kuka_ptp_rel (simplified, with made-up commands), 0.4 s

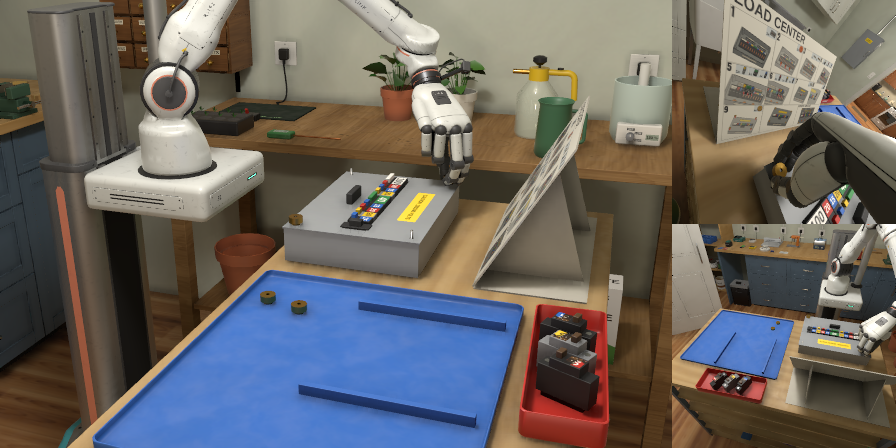R joints -29 26 103 -64 63 93, 629 167 95, 0 0 -100, 62 -78 0, 17, tips 21 46 177, 33 85 178, 8 83 177, -14 58 83, -30 58 75. Torso joints 578. Base. Camera 950 -1407 599, -32 87 -36, 94 34 -2

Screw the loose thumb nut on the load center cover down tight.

PTP_REL {A1 0.94, A2 14.50, A3 -23.83, A4 2.15, A5 36.88, A6 9.29}
GRIP(2.2)
SET_middle({middle_x 0.1, middle_y 1.0, middle_z 0.3})
SET_ring({ring_x 0.4, ring_y 1.7, ring_z -1.6})
SET_little({little_x -1.0, little_y 1.5, little_z -2.7})
